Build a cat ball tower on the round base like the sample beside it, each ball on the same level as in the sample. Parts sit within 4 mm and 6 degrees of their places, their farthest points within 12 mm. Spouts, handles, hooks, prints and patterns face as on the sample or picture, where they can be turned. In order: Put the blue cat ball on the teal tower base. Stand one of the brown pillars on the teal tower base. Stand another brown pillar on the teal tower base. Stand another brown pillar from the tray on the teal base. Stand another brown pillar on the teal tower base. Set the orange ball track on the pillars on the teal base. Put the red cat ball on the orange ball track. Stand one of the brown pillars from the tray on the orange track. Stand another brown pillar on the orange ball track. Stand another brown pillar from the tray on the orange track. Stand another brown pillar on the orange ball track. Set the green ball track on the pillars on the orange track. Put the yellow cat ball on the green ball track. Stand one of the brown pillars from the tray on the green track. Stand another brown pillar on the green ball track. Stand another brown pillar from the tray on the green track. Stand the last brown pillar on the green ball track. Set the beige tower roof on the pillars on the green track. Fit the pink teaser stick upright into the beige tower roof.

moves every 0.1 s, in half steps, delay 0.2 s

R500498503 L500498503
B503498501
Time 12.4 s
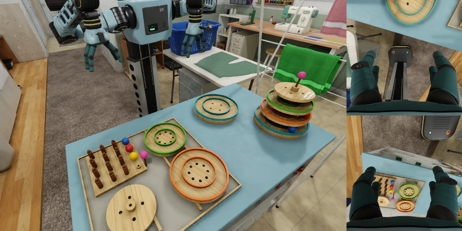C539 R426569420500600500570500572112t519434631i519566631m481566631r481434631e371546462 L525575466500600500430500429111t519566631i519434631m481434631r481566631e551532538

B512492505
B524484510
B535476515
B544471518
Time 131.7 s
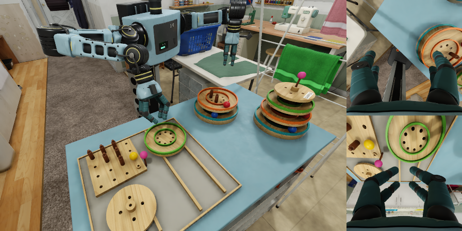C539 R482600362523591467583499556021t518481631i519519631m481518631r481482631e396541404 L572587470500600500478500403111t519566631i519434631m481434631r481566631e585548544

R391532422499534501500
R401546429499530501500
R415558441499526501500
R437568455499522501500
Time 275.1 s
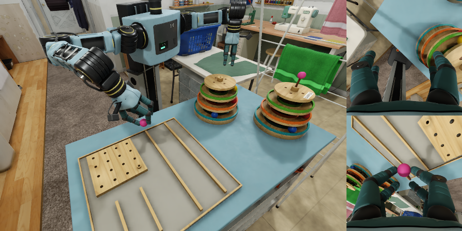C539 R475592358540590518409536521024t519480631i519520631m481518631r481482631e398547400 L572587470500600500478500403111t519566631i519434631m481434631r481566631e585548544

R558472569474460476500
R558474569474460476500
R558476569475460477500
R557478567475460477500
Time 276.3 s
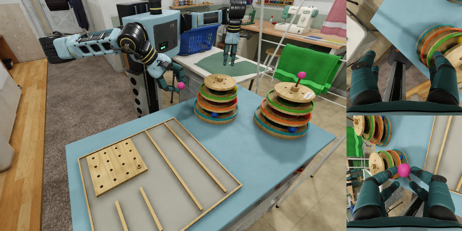C539 R504579389562577514441558444024t519480631i519520631m481518631r481481631e397549401 L572587470500600500478500403111t519566631i519434631m481434631r481566631e585549544

R564476566474460476500
R565476568474460476500
R568476568475460477500
R571476570475462477500
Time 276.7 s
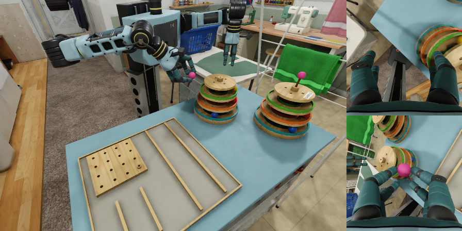C539 R514575400568571518463554425024t519480631i519520631m481518631r481481631e402550396 L572587470500600500478500403111t519566631i519434631m481434631r481566631e585549544

R574476571475462477500
R578478575474462476500
R581484578472462477500e598516455
R581490578473464478500e602514462
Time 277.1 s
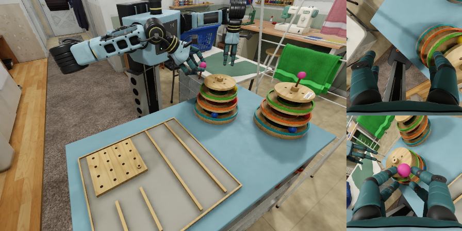C539 R526571411572566523487545412024t519480631i519520631m481518631r481481631e413553389 L572587470500600500478500403111t519566631i519434631m481434631r481566631e585549544

R578498575478466480500e599510471
R568508565482472484500e588512479
R554516553489482489500e574516487
R538524539493490493500
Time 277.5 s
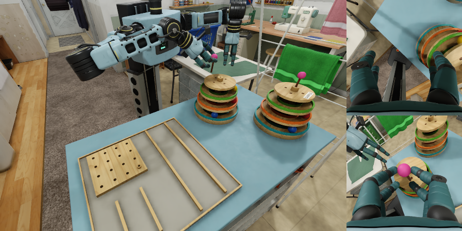C539 R539569423574561529511532406024t519480631i519520631m481518631r481481631e429555383 L573587470500600500478500403111t519566631i519434631m481434631r481566631e585548544

R521524524
R510520513
hold
hold
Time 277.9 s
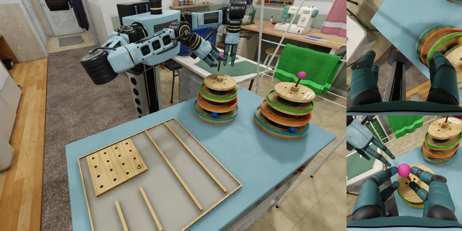C539 R547573430574559533521526406024t519480631i519520631m481518631r481481631e439558381 L573587470500600500478500403111t519566631i519434631m481434631r481566631e585548544

hold
hold
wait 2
R497500500
hold
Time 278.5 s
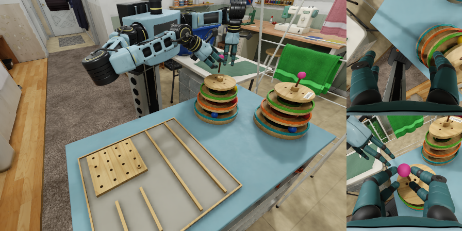C539 R548574431574558533521526406024t519480631i519520631m481518631r481481631e439558381 L573587470500600500478500403111t519566631i519434631m481434631r481566631e585548544

hold
hold
R506504492
R513508485
R513514485
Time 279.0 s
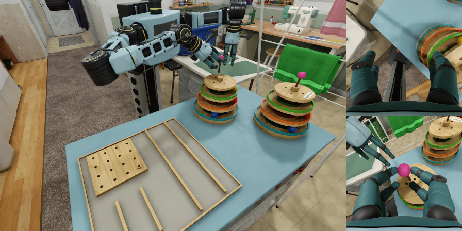C539 R548574431574558533521526406024t519480631i519520631m481518631r481481631e439558381 L573587470500600500478500403111t519566631i519434631m481434631r481566631e585548544

R509516489
R503516494
R500514500
R499512501
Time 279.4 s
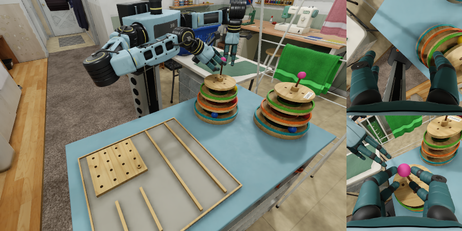C539 R550577428574558533521526406024t519480631i519520631m481518631r481481631e440559381 L573587470500600500478500403111t519566631i519434631m481434631r481566631e585548544

R497512503
R499512501
R499510501
R499506501
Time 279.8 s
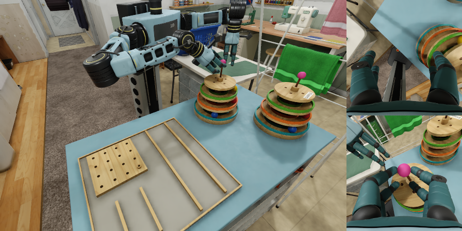C539 R550579428574558533521526406024t519480631i519520631m481518631r481481631e439560381 L573587470500600500478500403111t519566631i519434631m481434631r481566631e585548544

hold
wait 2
Rt500500499i500499500
Rt501500500i500501500
Rt500498500i500502500m500502500r500498500
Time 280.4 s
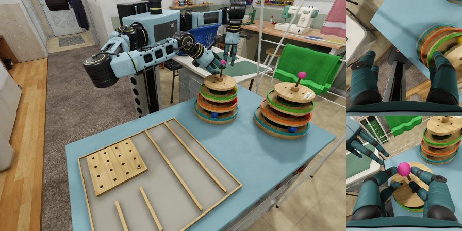C539 R550580428574558533521526406024t519480631i519520631m481518631r481481631e439561381 L573587470500600500478500403111t519566631i519434631m481434631r481566631e585548544

Rt500496500i500505500m500505500r500495500
Rt499492500i500508500m500509500r500491500
Rt500494500
Rt500496500
Ri500502500
R499494501494498506500
